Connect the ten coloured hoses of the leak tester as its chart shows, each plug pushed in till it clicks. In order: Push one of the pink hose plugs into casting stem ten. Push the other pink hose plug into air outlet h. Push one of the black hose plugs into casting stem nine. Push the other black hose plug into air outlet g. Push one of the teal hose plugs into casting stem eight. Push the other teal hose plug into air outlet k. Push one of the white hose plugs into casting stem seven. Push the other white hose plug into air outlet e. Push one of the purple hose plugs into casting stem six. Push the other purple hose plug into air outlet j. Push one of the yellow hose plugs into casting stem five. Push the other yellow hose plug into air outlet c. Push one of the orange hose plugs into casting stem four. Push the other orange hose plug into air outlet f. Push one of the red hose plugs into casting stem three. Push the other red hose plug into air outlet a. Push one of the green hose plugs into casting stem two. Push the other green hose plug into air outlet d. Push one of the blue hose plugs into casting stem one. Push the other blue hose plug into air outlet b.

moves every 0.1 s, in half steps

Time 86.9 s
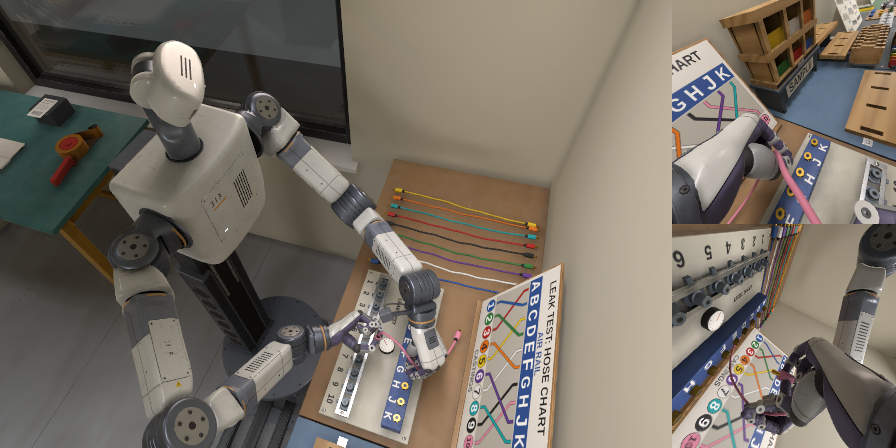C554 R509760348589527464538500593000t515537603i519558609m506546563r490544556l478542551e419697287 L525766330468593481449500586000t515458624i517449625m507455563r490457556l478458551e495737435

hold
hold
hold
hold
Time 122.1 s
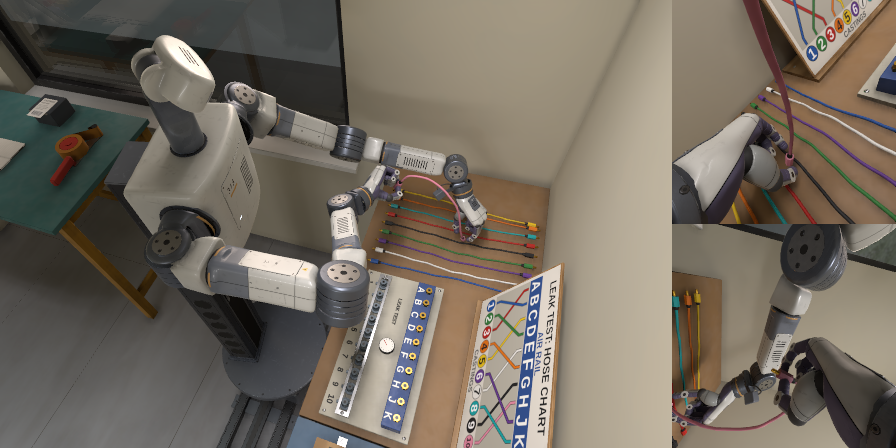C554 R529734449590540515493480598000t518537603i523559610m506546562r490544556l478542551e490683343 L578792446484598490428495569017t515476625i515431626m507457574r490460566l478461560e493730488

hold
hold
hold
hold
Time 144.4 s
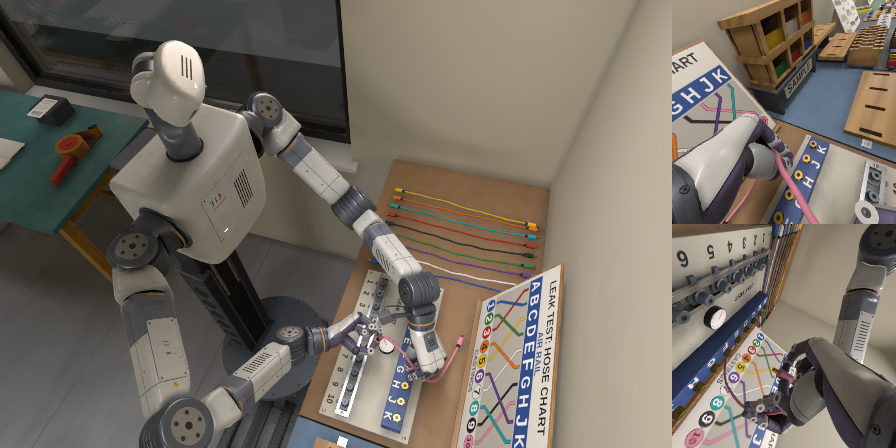C554 R509760348589528463538500592000t518537603i521558609m506546562r490544556l478542551e419697287 L525766330468593481449500586000t513460625i518452625m506455563r490457556l478459551e495737434

Lt503491498i500508497
R498500499 Lt503493499i500506498m500501502r500500501l501500501
Lt503493498m500501503r500501503l501501502
Lm500501504l501501503
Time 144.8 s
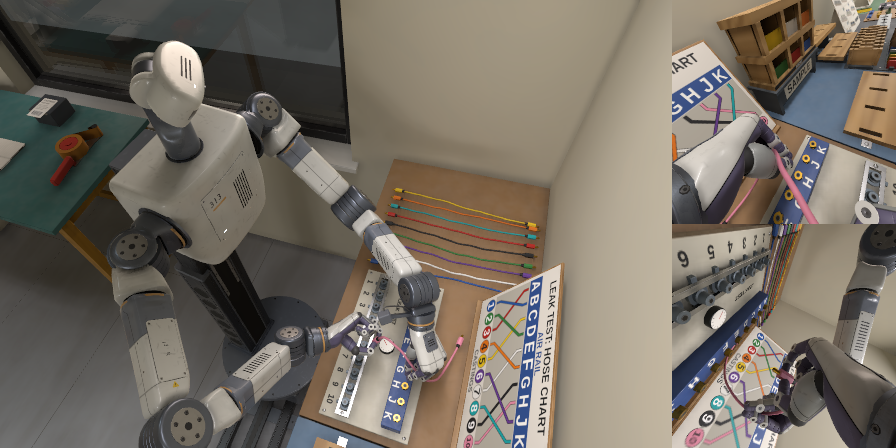C554 R509760348589528463538500592000t518537603i521558609m506546562r490544556l478542551e419697287 L525766330468593481449500586000t512461625i517451625m506456565r490458558l479459552e495737434

Lr500501503
hold
Lm500500502l500500501
hold
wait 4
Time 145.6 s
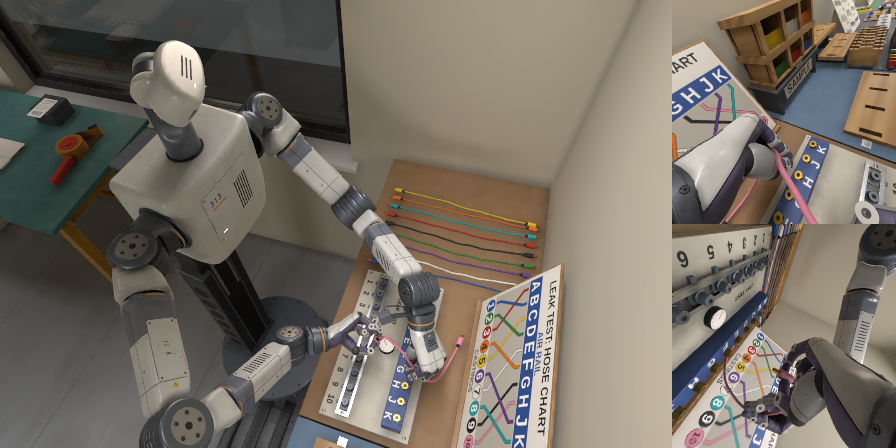C554 R509760348589528463538500592000t518537603i521558609m506546562r490544556l478542551e419697287 L525766330468593481449500586000t512461625i517451625m506457567r490459560l478460555e495737434

hold
hold
hold
hold
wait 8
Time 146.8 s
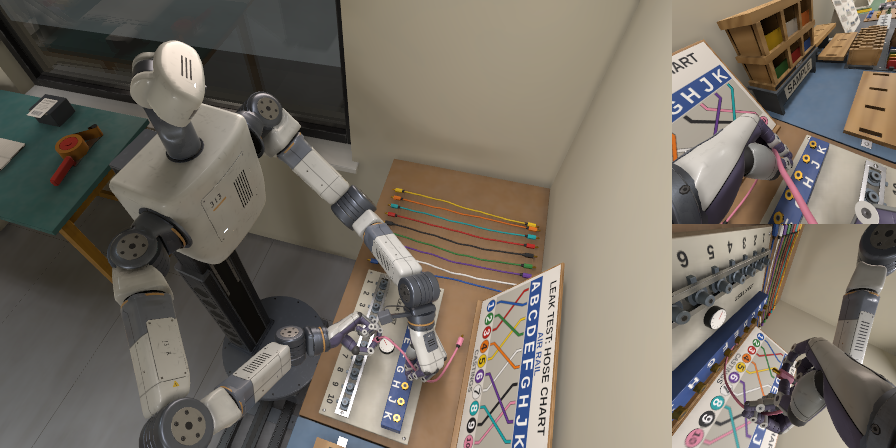C554 R509760348589528463538500592000t518537603i521558609m506546562r490544556l478542551e419697287 L525766330468593481449500586000t512461625i517451625m506457567r490459560l478460555e495737434

hold
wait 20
Rt502510496i500487491
hold
hold
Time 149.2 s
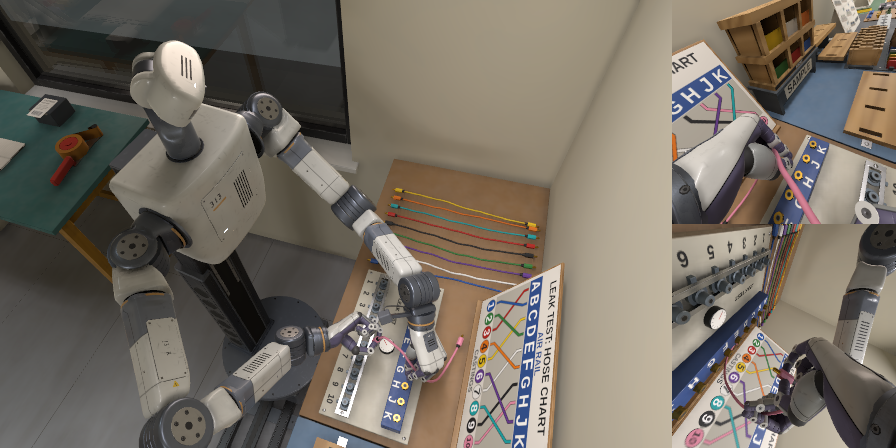C554 R509760348589528463538500592000t518537603i520558609m506546562r490544556l478542551e419697287 L525766330468593481449500586000t512461625i517451625m506457567r490459560l478460555e495737434

hold
hold
hold
Lt503498499i500500499m500500503r500500501l501500501
Lt502511500i498486502m500500505r500500502l501501502
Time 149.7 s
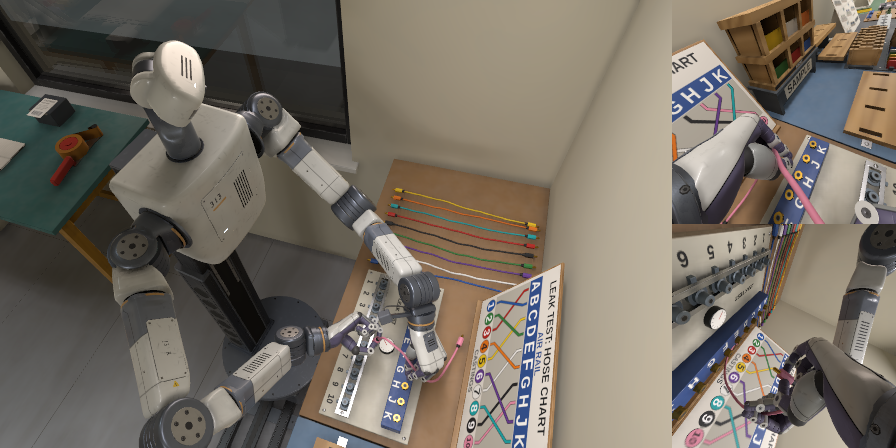C554 R509760348589528463538500592001t518537603i519558609m506546562r490544556l478542551e419697287 L525766330468593481449500586000t513461625i517451625m506457567r490459561l478460555e495737434

Lt502521500i497473502m500500506r500499503l500501504
Lt502521500i498470501m500499506r500500502l500501504
Li499476496m500499504r500500502l500500502
Li500491497m500500502l500500501
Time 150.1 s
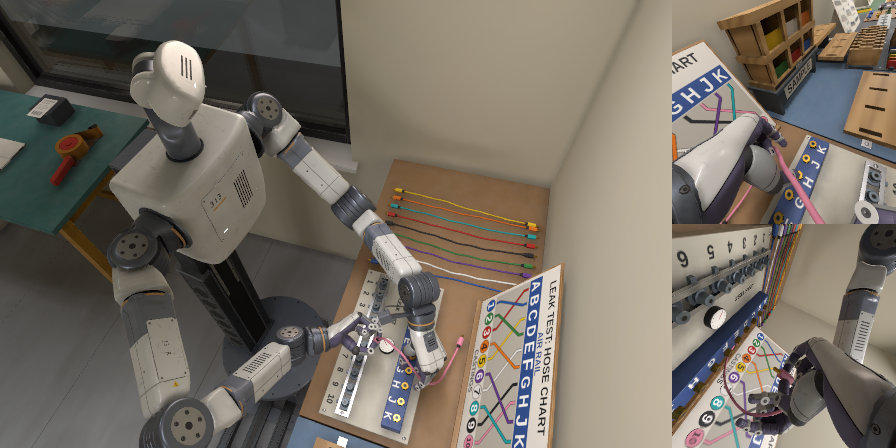C554 R509760348589528463538500592001t518536603i519558609m506546562r490544556l478542551e419697287 L525766330468593481449500586024t515480625i515425627m506457573r490458563l478461559e495737434

Rt501510496 Li500500499r500500502
Lr500501501
Lr500501501
L502500501r500501501
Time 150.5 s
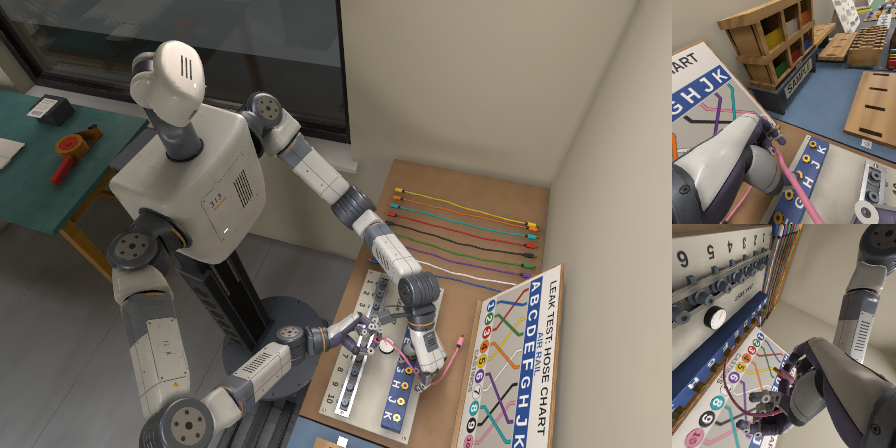C554 R509760348589528463538500592001t518536603i519558609m506546562r490544556l478542551e419697287 L525766330468593481449500586029t515484625i515422625m506457575r490459565l478461559e495737434

L513490509
L531478519
L553490533500504500500
L568516547500508500500
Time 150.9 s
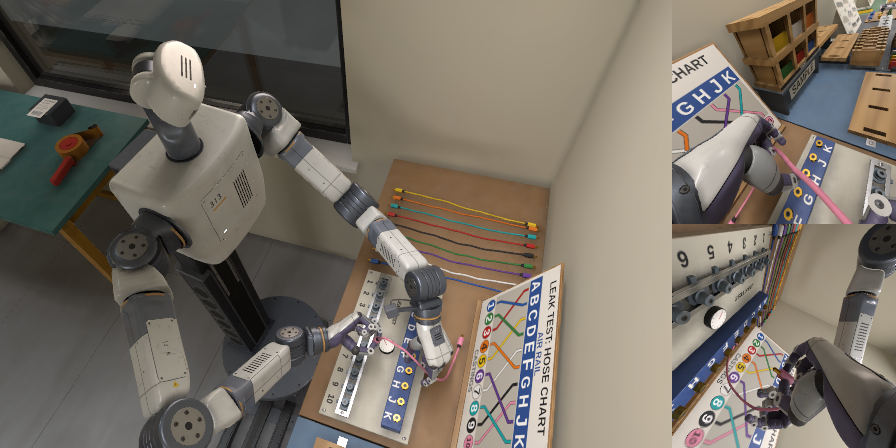C554 R509760348589528463538500592001t518536603i519558609m506546562r490544556l478542551e419697287 L530763333468593481450501586029t515484625i515422625m506457575r490460566l478461559e498735436

L570534569500510500500
L559530584500508500500
Rt500510496 L549520602
L540506609500502500500
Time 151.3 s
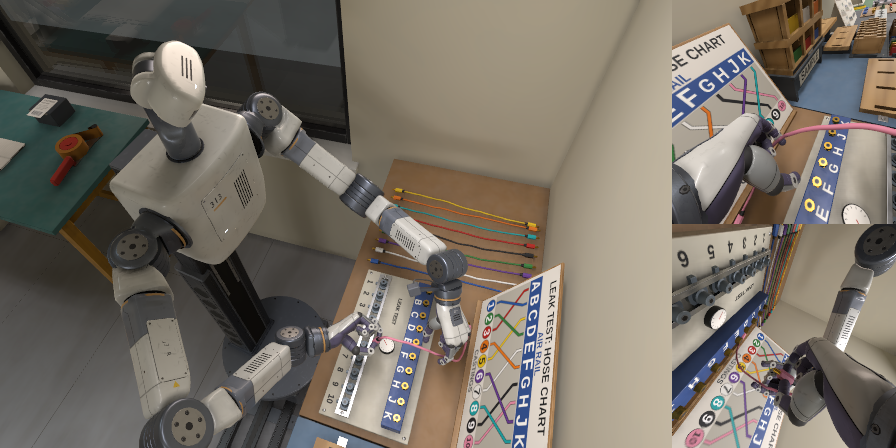C554 R509760348589528463538500592001t517536603i519558609m506546562r490544556l478542551e419697287 L542769349467593483454500589029t515484625i515422625m506457575r490460566l478461559e501736445

L536498614500502500500
L533496614
L534496613
L534498613502502501500
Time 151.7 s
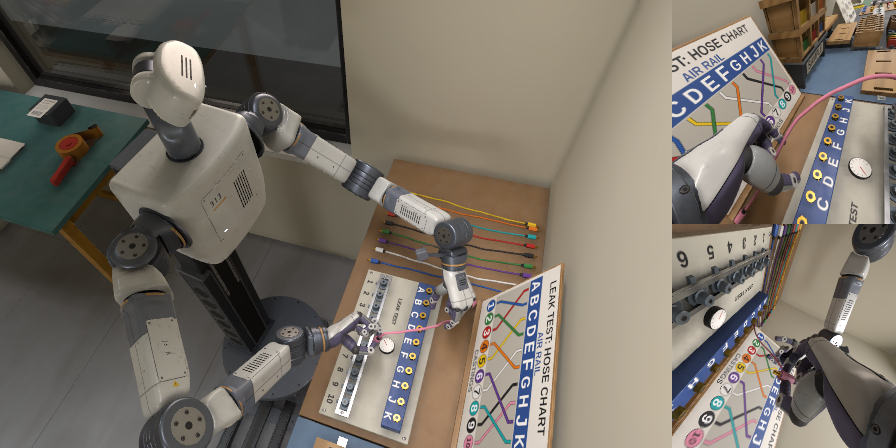C554 R509760348589528463538500592001t515536604i519558609m506546562r490544556l478542551e419697287 L548769371467593483455501589029t515484625i515422625m506457575r490460566l478461559e502739462

L536496614
L533496611
L532494606499502502500
L530496599
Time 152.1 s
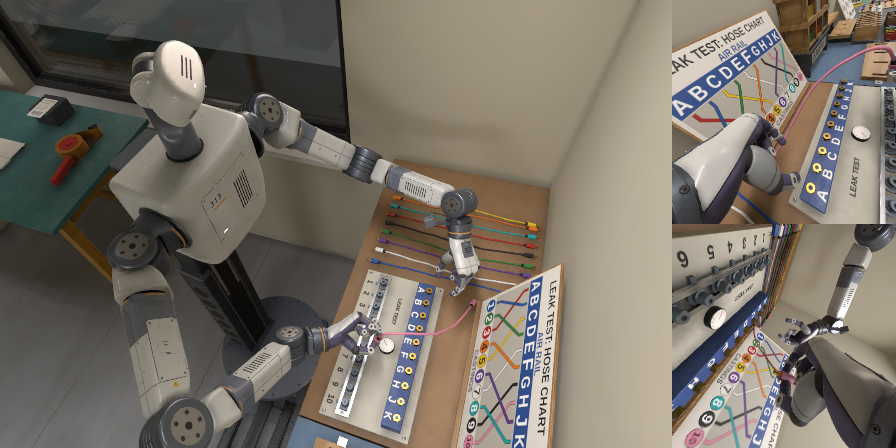C554 R509760348589528463538500592001t515536604i519558609m506546562r490544556l478542551e419697287 L555768393467593483456500590029t515484625i515422625m506457575r490460566l478461559e502738476

L527498585
L522500572502502501500
L513500546
hold
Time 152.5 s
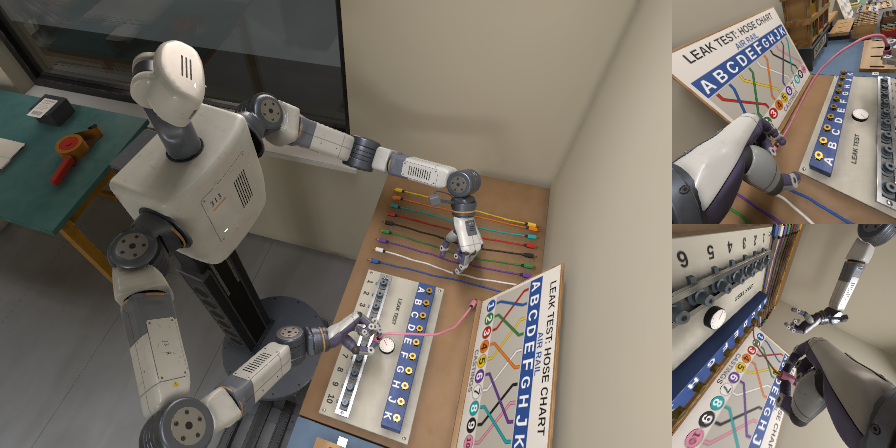C554 R509760348589528463538500592001t515536604i519558609m506546562r490544556l478542551e419697287 L559767407466593483457500590029t515484625i515422625m506457575r490460566l478461559e502736484

hold
hold
hold
hold
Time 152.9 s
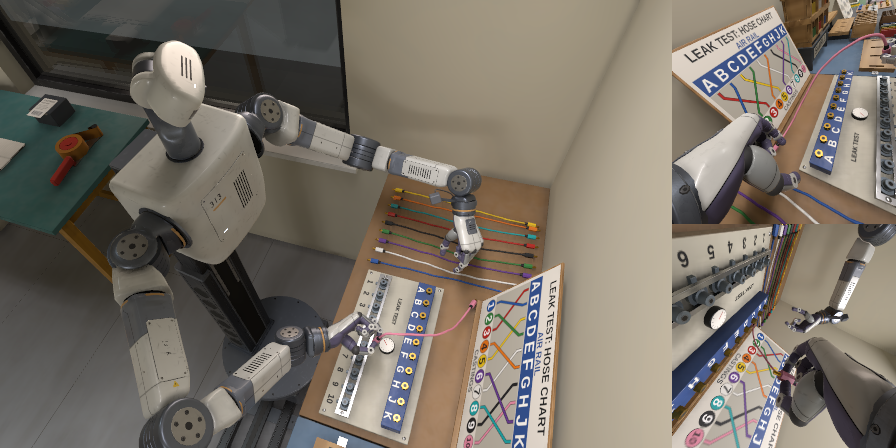C554 R509760348589528463538500592001t515536604i519558609m506546562r490544556l478542551e419697287 L559767408466593484457500590029t515484625i515422625m506457575r490460566l478461559e502736484

hold
hold
hold
R500488500 L500470500t500495499i500504500
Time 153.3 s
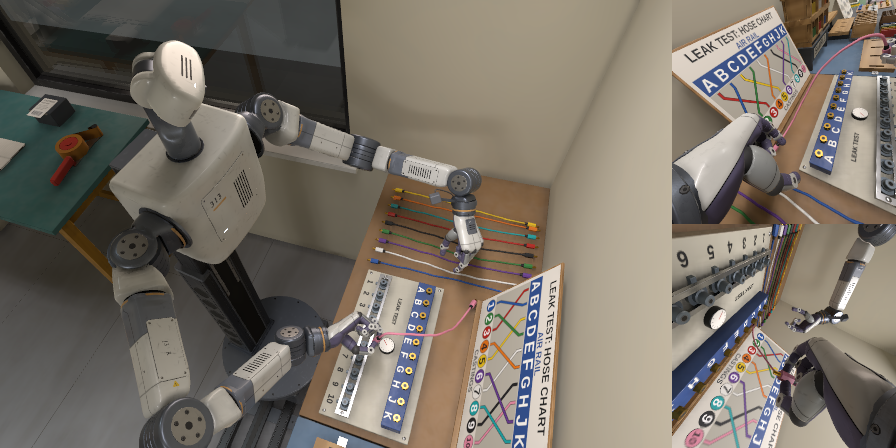C554 R509760348589528463538500592001t515536604i519558609m506546562r490544556l478542551e419697287 L559767408466593484457500590029t515484625i515422625m506457575r490460566l478461559e502736484

R500476500 L496444505500500497500
R500464500 L475434529496506489500t500495500i500504500
R499460502 L447454554494512479500t500497500i500504500
R499454502 L427474577493514472500t500497500i500504500
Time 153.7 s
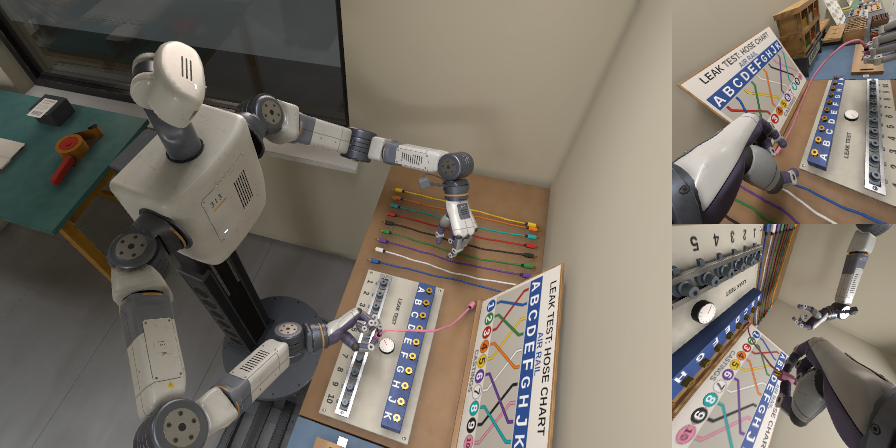C554 R509753348589528463538500592001t515536604i519558609m506546562r490544556l478542551e418693286 L554756414474595483462506592021t516478624i515428625m506457575r490460566l478461559e500735492

R499448502t503511495i501488493 L416490586491516471500t500497500i500504500
R500446500 L414500589490518469500i500502500m500500499l501500500
R500446500 L413500586490520469500t500493499i501506499m500500497r500500497l501500498
R501450498 L415500585491518468500t500499500i500501500m500499500r500501500l501500500
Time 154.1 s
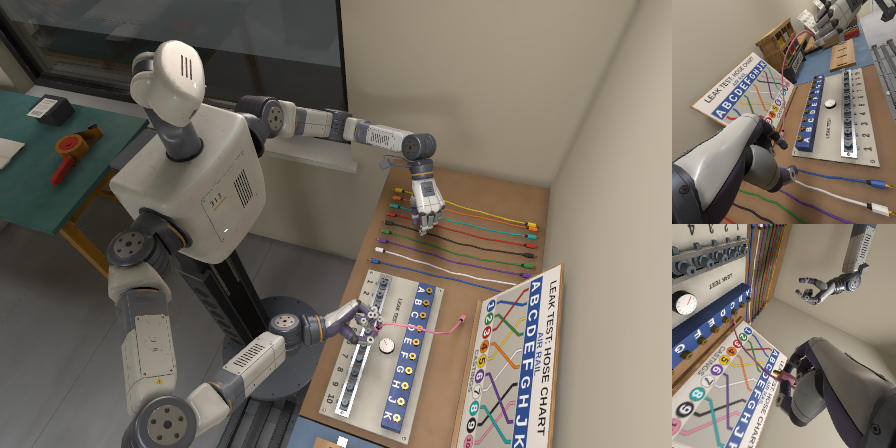C554 R509744348589528463538500592001t515536604i518558609m506546562r490544556l478542551e416686285 L539756429491597479473518595016t516475624i515431625m507457573r490460565l479461559e483736516

R500454500 L415500585492518469500t500496499i500505499m500500499r500500499l500500499
R500458500 L415502588491518468500t499500500i499500500m500500501r500500501l500500501
R500460500 L417502585491518471500t499502501i499498501m500500501r500500501l500500501
R500464500 L424504580493516472500
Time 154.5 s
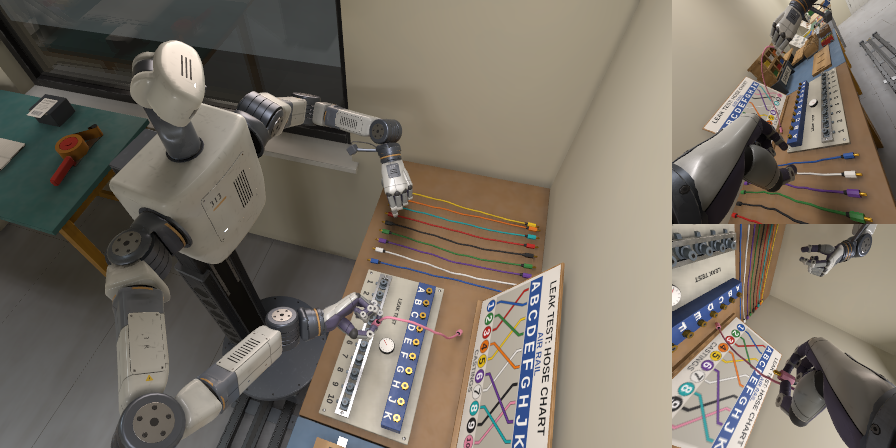C554 R509734348589528463538500592001t515536604i518558609m506546562r490544556l478542551e415680284 L522755447512595473492528596015t515474624i515432625m507457574r490460566l479461559e458732532

R500468500 L432504571493514475500r500500501
R500472497 L444504560494512479500
R501476498 L455504548496510483500
R501484498 L474502530498508490500
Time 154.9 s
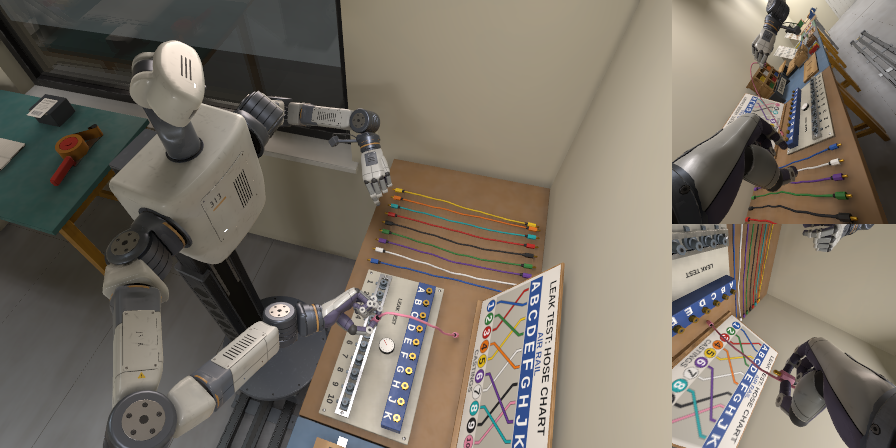C554 R509729348589528463538500592001t515536604i518558609m506546562r490544556l478542551e414676284 L511756458523592468504532595016t515475625i515431626m507456574r490460566l479461559e436733534

hold
L500502503
hold
hold
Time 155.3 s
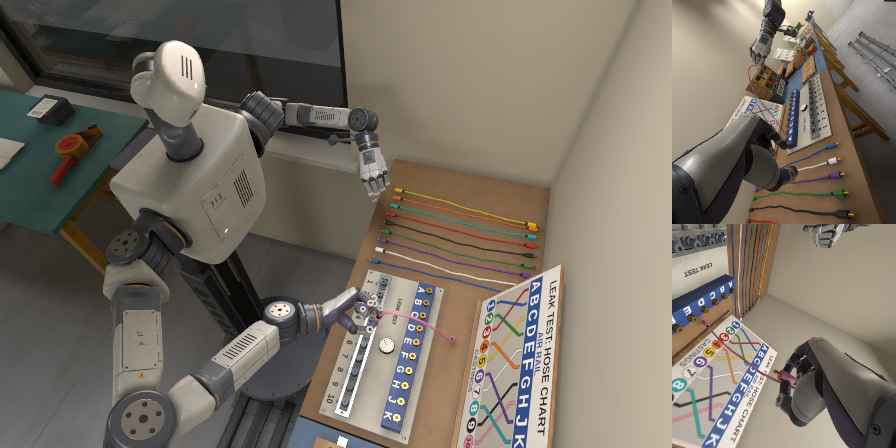C554 R509729348589528463538500592001t515536604i518558609m506546562r490544556l478542551e413675284 L511756459523592468505532595016t515475625i515431626m507456574r490460566l479461559e433734533

hold
hold
B500500503
B500500514
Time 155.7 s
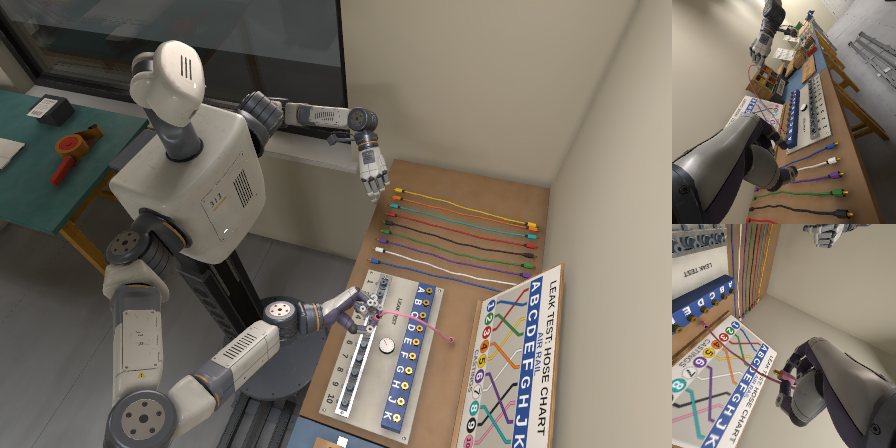C554 R509729348589528464538500593001t515536604i518558609m506546562r490544556l478542551e414675284 L511756459523592468504532595016t515475625i515431626m507456574r490460566l479461559e433734533

B500500531
B500500548
B500500561
R500500503 B500500567
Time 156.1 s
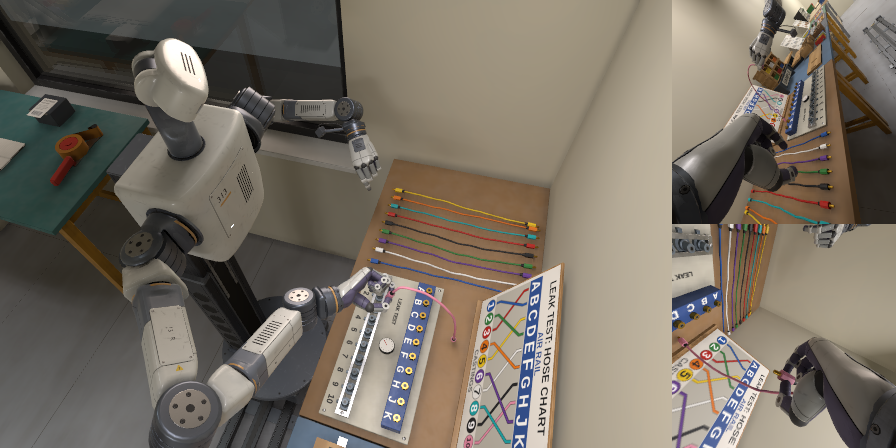C554 R519729365593528477524500597001t515536604i518558609m506546562r490544556l478542551e431675287 L504756475528592471491532594016t515475625i515431626m507456574r490460566l479461559e419734537

B500500567
B500500562
B500500551
B500500535
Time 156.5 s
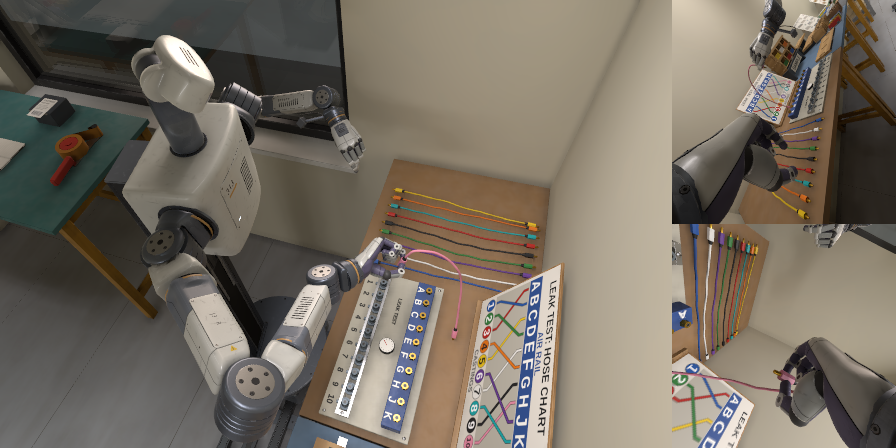C554 R527729386596528492508500600001t515536604i518558609m506546562r490544556l478542551e454675295 L494756492532592476475532591016t515475625i515431626m507456574r490460566l479461559e399734539

B500500516
hold
hold
hold
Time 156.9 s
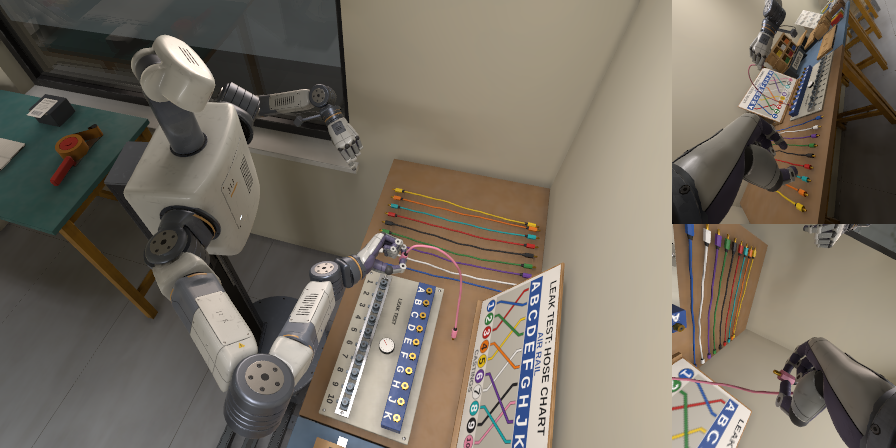C554 R527729388596528494506500600001t515536604i518558609m506546562r490544556l478542551e458675297 L493756493532592477474532591016t515475625i515431626m507456574r490460566l479461559e396734539

hold
hold
hold
R513492519503498505500 L532506494499496507500
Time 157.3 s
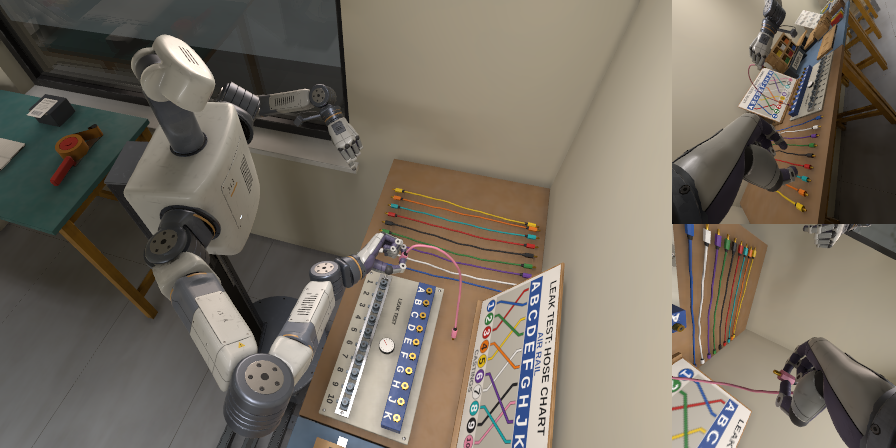C554 R527729388596528494506500600001t515536604i518558609m506546562r490544556l478542551e458675297 L494756493532592477474532591016t515475625i515431626m507456574r490460566l479461559e396734539

R527482539508498509500 L567512484498490517500
R542474561511496515500 L601520479499486526500
R553472573514494518500e556450557 L618524478499484528500
R554468577515494519500e560420580 L625524477498484530500
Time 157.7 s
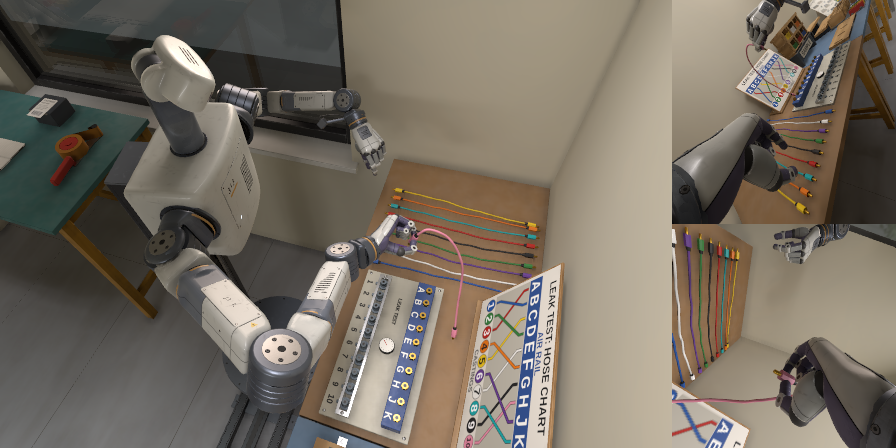C554 R536724400593538499504493600001t515536604i518558609m506546562r490544556l478542551e466670304 L512760489518596478461527588016t515475625i515431626m507456574r490460566l479461559e416732545

R553464579515494519500t502511494e557404593 L624522474498482530500
R550464579514494520500t503514492i503485492e547408598 L622522474498482530500e641514467
R552466578514494520500i503486492e537430591 L622524474498482530500
R552466578514494520500i503485491e531452583 L626526472498482530500
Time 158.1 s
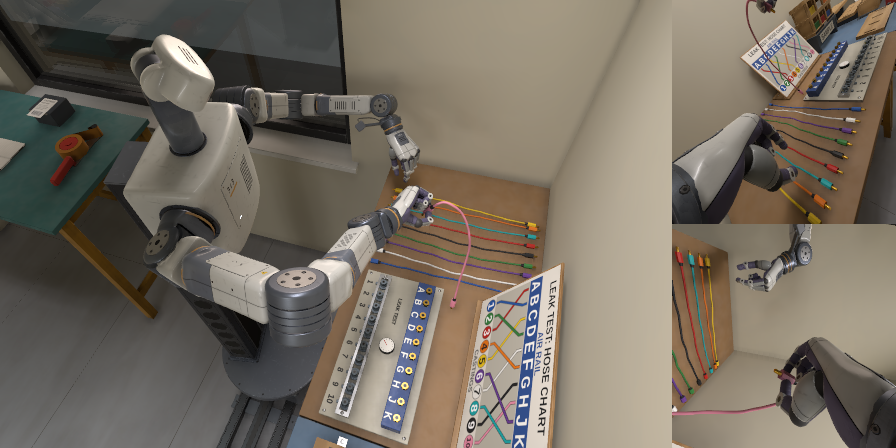C554 R545718416587550507502484599000t515537603i518559609m506546562r490544556l478542551e476653323 L535765485500597477446519582016t515475625i515431626m507456574r490460566l479461559e444734541

R553466576515494519500t503515491i504482488e527472572 L627526471498482530500
R550468573514494518500t504518489i505480486e525486562 L624524471499482528500
R545472567512494516500t504519488i504478484e523496555 L617522473499484528500
R538474557512496513500t505521486i505476481e520500547 L603520476499486526500
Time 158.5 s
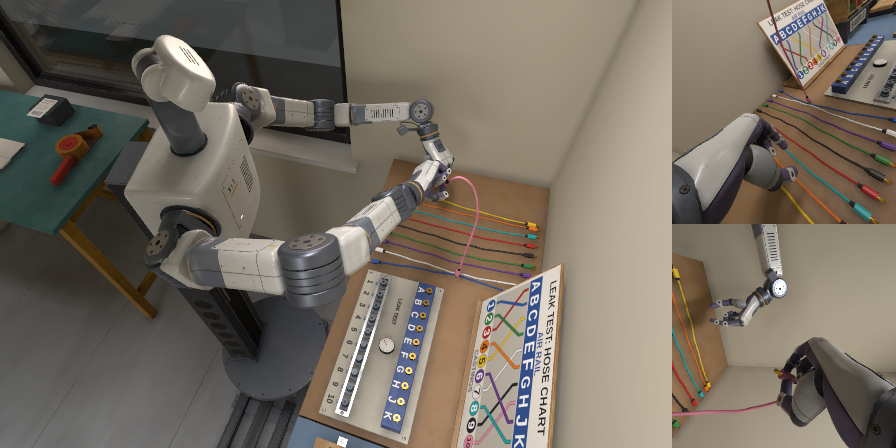C554 R555712430580559515501475597000t515538602i518559609m506546562r490544556l478542551e481648336 L559769480483595475434508575016t515475625i515431626m507456574r490460566l479461559e470734526

R533476550511496512500t505522485i506475480e517502541 L591518479500486521500
R527482542509496511500t505520487i505476482e513504533 L574516483500488516500
R522486533506498508500t504516490i504479485m500500499r500500499l500500499e512508526 L557510486499492513500
R511492518505498504500t504512494i503482489m500500498r500501498e507504514 L532506491
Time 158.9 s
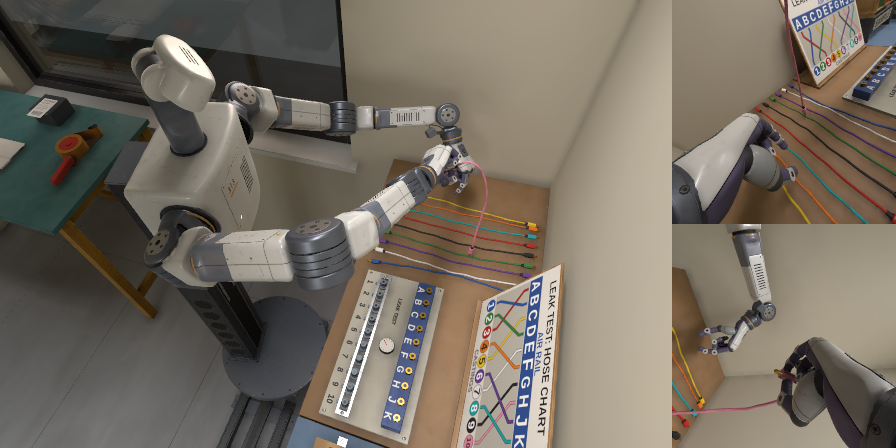C554 R560709438575563519501470595000t515538602i519559609m506546562r490544555l478542550e484649343 L572772477474593473429501570016t515475625i515431626m507456574r490460566l479461559e487726512

R505496507t503509496i502486492m500500499e502502504
Rt503508496i502487492r499500500
Rm500500501r500499501l500500501
hold
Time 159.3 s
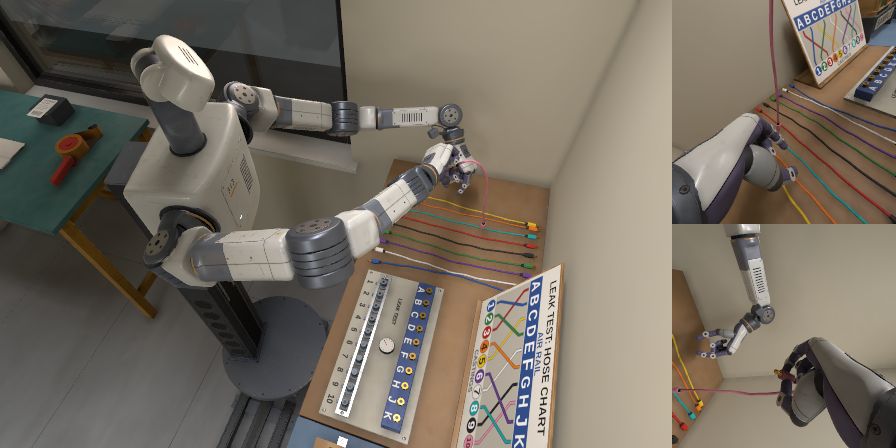C554 R560709438575563520500469595000t515538602i518559610m506546561r490543555l477542550e484649344 L572772477474593473429501570016t515475625i515431626m507456574r490460566l479461559e489725510

R500500500
R497514500
R494536500
R490560502498500499500
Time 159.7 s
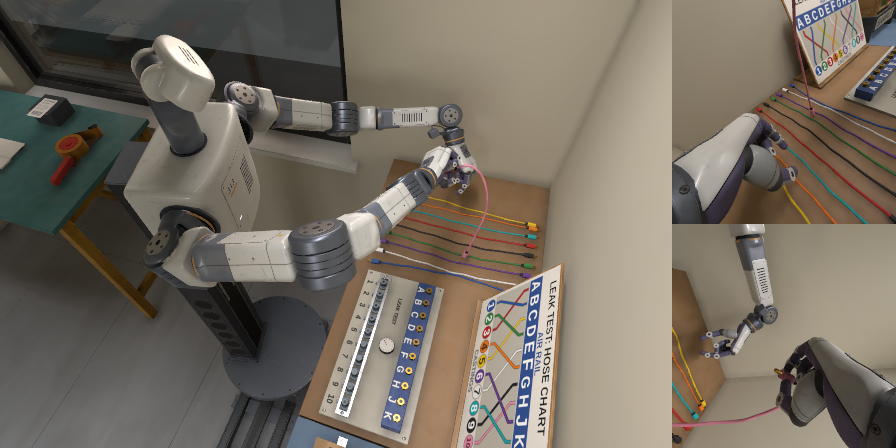C554 R559713438575563520500469595000t515537603i518559609m506546562r490543555l477542550e485650344 L572772477474593473429501570016t515475625i515431626m507456574r490460566l479461559e489725510

R490574502
R481576507498502496500
R467570511498502490500
R446548519496500486500
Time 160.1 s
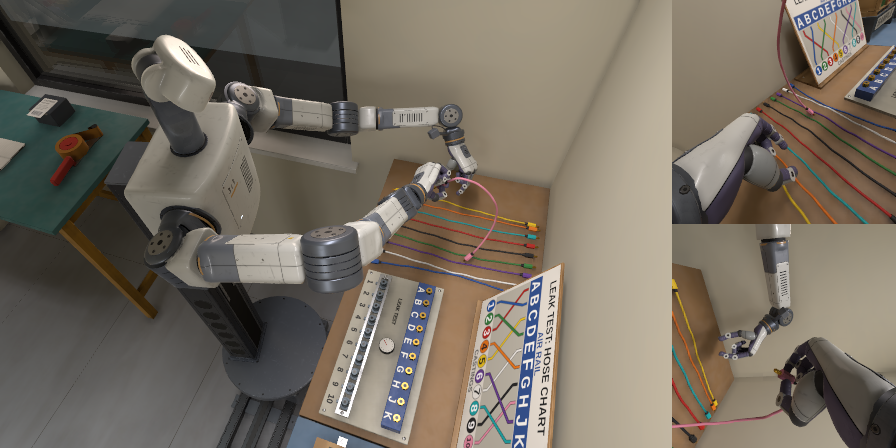C554 R555727440578560519500470596000t515537603i518559609m506546562r490543555l477542550e488657346 L573772477474593473429500570016t515475625i515431626m507456574r490460566l479461559e489725510

R429522526493500481500e502484534
R421502529493500478500t502511495i503485490m500499501l501500500e499476537
R418496529491500476500t503513494i504483488e500486527
R422498528490500478500e505508515
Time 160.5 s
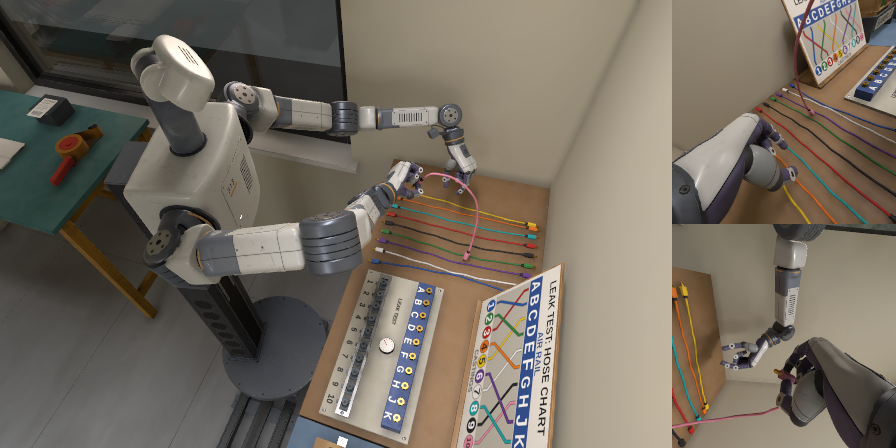C554 R540728445586549516496476597000t515537602i518559609m506545562r490543556l478542550e488654352 L572772477474593473429501570016t515475625i515431626m507456574r490460566l479461559e489725510

R428504524490500478500t502509497i502487492e511528509
R443516519493500481500e514538512
R461530514495500488500e514550505
R479530508498500493500e511548499
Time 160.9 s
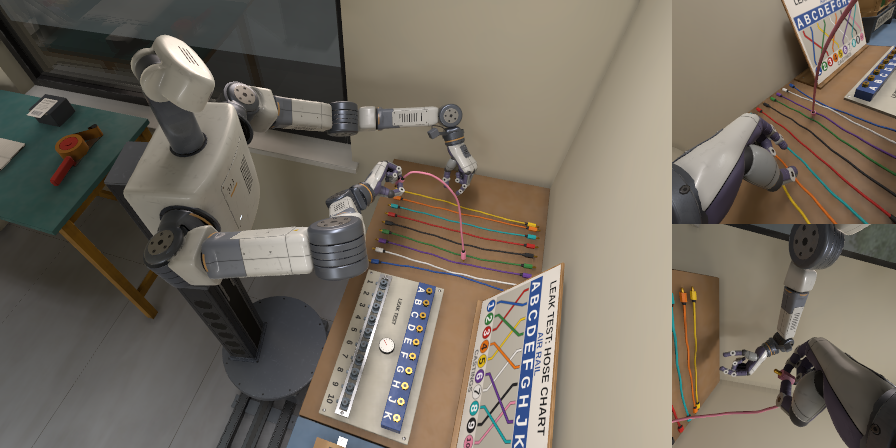C554 R530731449590540514493481598000t515537603i518559609m506545562r490543556l478542550e490661354 L572772477474593473429501570016t515475625i515431626m507456574r490460566l479461559e489725510

Re505528497
R500504500
hold
hold
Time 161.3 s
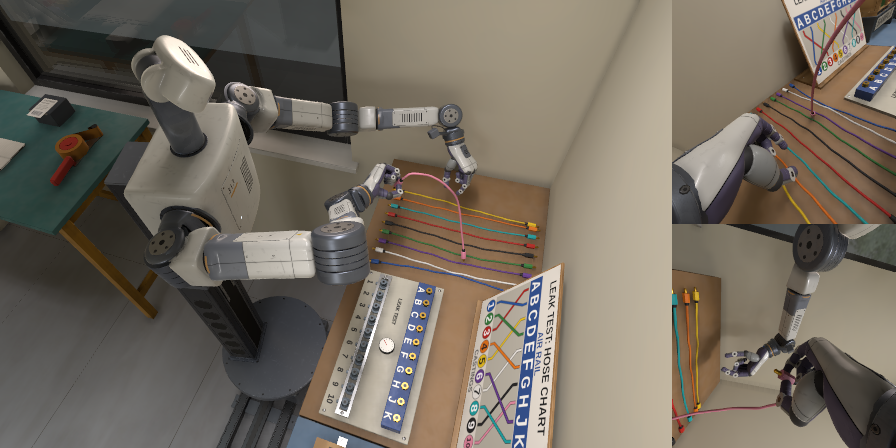C554 R529732449591539514493481598000t515537603i518559609m506545562r490543556l478542550e491665354 L572772477474593473429501570016t515475625i515431626m507456574r490460566l479461559e489725510

hold
L502510489493490502500
L504522477486478504500
L505532467479470506500
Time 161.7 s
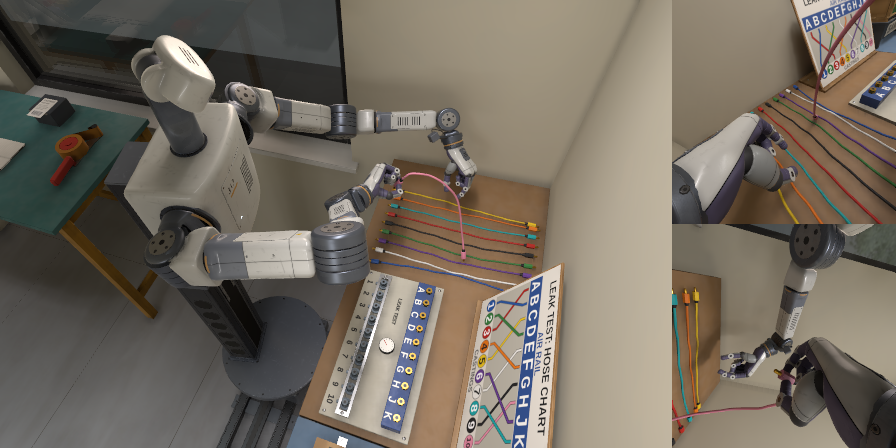C554 R529732449591539514493481598000t515537603i518559609m506545562r490543556l478542550e491664354 L573775474475590465423503563016t515475625i515431626m507456574r490460566l479461559e488727509

L506532466478468504500
L506532463476468506500
L506534463476468506500
L507534461476466506500
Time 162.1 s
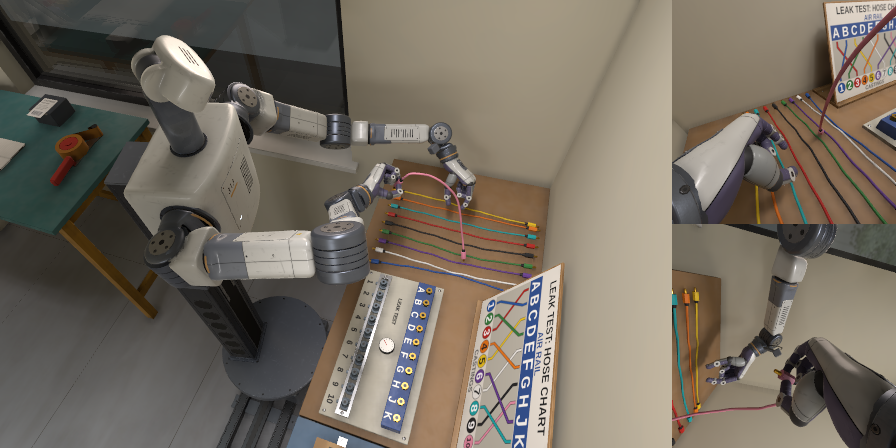C554 R529732449591539514493481598000t515537603i518559609m506545562r490543556l478542550e491664354 L574781466481583447411508544016t515475625i515431626m507456574r490460566l479461559e483735507

L506536460478466504500
L505536461478466504500
L505534461476468503500
L505534464478468504500
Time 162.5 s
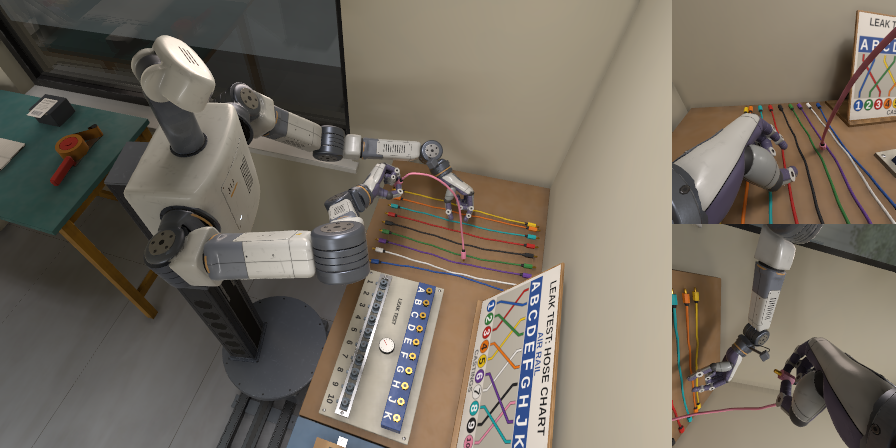C554 R529732449591539514493481598000t515537603i518559609m506545562r490543556l478542550e491664354 L576787459491574433404511524016t515475625i515431626m507456574r490460566l479461559e477743503

L505532461478470504500
L503532452483476504500
L500530439487482502500
L500526433
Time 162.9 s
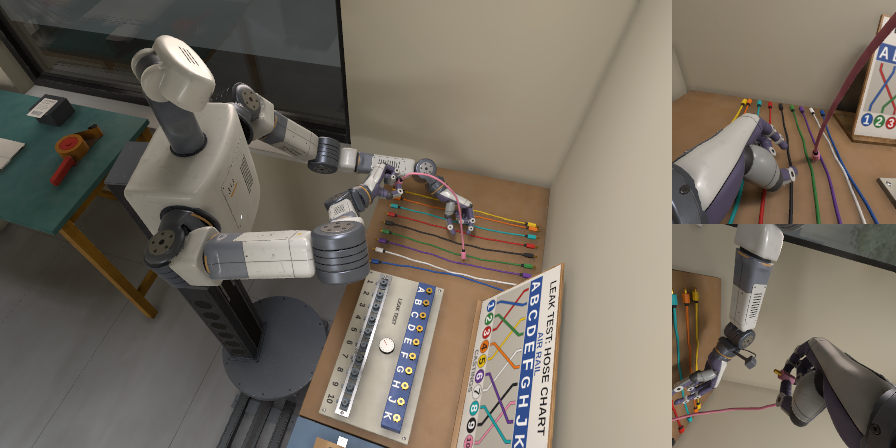C554 R529732449591539514493481598000t515537603i518559609m506545562r490543556l478542550e491664354 L577793447502564424401510505016t515475625i515431626m507456574r490460566l479461559e473748496

L499518435
L498508442
L496498454500500500500
L496494465
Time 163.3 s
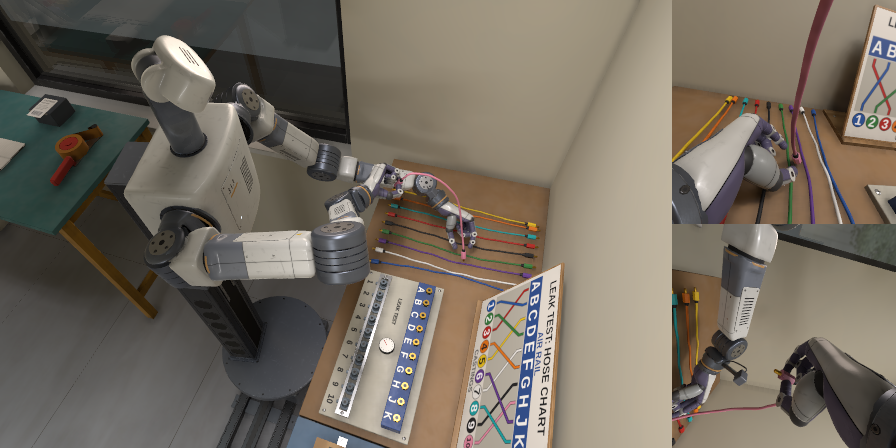C554 R529732449591539514493481598000t515537603i518559609m506545562r490543556l478542550e491664354 L576794437503564423401510505016t515475625i515431626m507456574r490460566l479461559e473750490

L498494475
L499496486
hold
hold
hold
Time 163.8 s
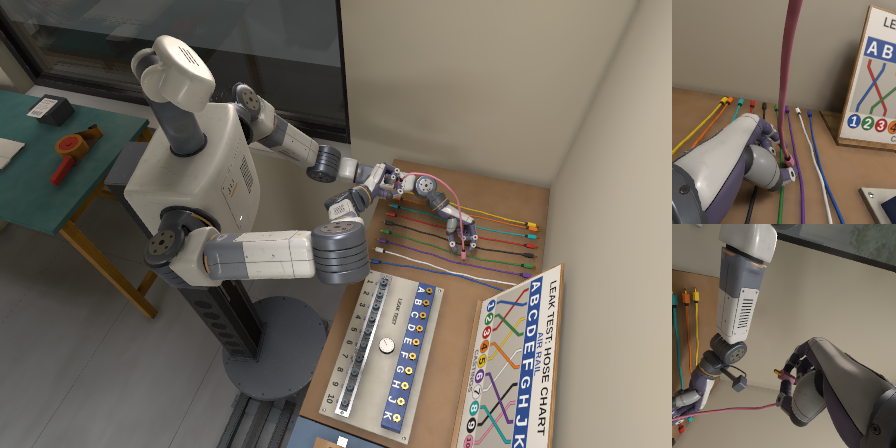C554 R529732449591539514493481598000t515537603i518559609m506545562r490543556l478542550e491664354 L576793434503564423401510505016t515475625i515431626m507456574r490460566l479461559e472750489

L500506497
L501512493501500498500
L502514491503500497500
L502510494
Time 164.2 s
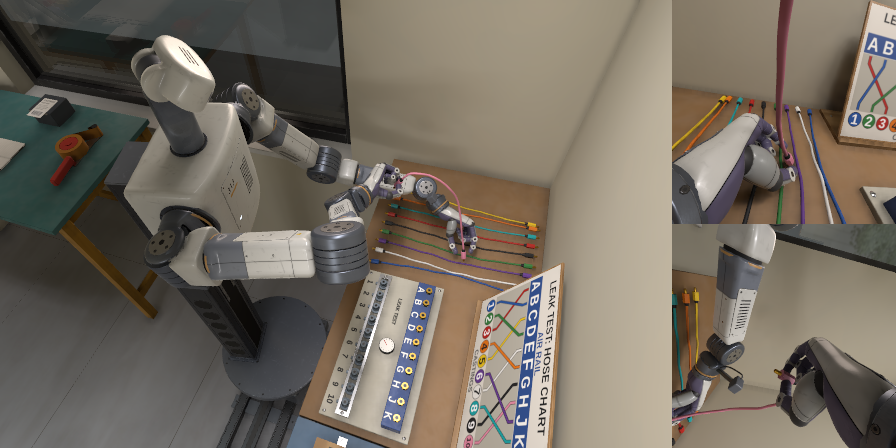C554 R529732449591539514493481598000t515537603i518559609m506545562r490543556l478542550e491664354 L576795433503565424401511505016t515475625i515431626m507456574r490460566l479461559e473750487

L500506497
hold
Ri503486491 L500500500
hold
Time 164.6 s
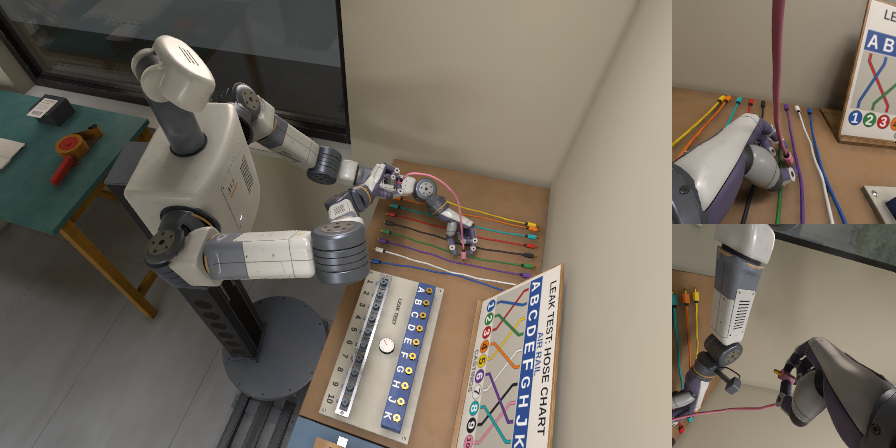C554 R529732449591539514493481598000t515537603i518559609m506545562r490543556l478542550e491664354 L576796433503565424401511505016t515475625i515431626m507456574r490460566l479461559e473750487

hold
Lt500495500i500506500
Lt500493500i500507500
Li501507500
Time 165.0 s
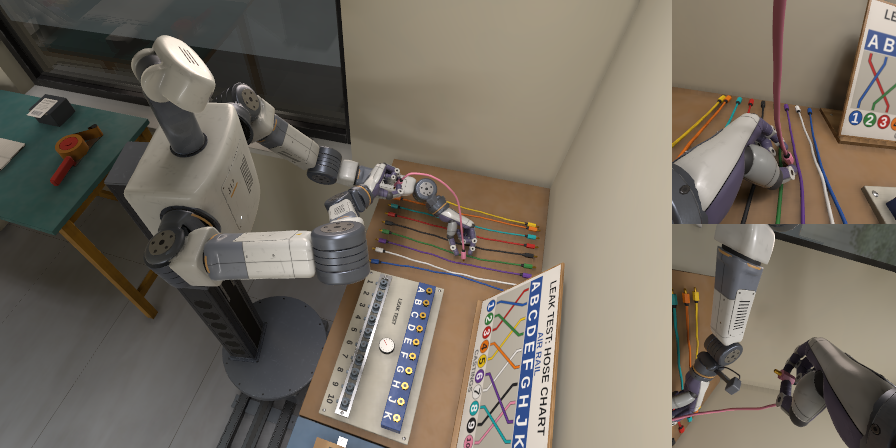C554 R529732449591539514493481598000t515537603i518559609m506545562r490543556l478542550e491664354 L577796433503565424401511505011t515471625i515435626m507456574r490460566l479461559e473750487

Lt500494500i501507500
Lt500495500i501507500
Lt500494500i500507500
Lt500497499i500504499
